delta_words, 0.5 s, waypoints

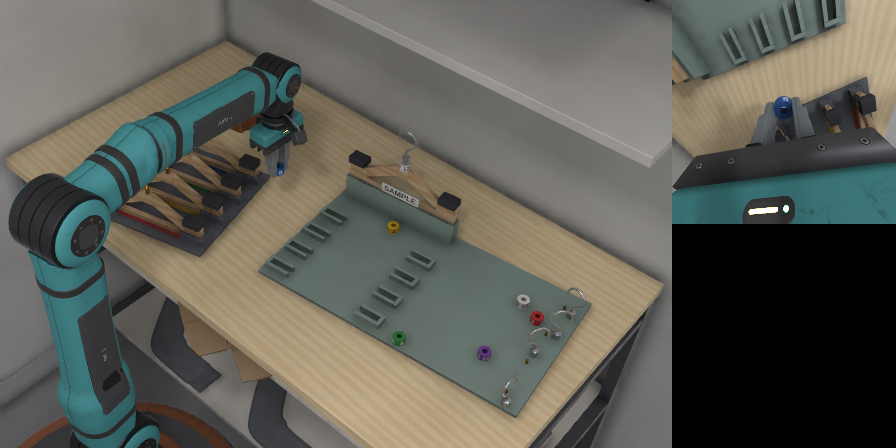R -89 1214 1426, 1 100 0, -66 0 -75, 23. Camera 1376, 2 69 72, 100 -3 0

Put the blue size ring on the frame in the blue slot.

R left 150 down 1 away 158 cw 6 tipleft 1 close 22
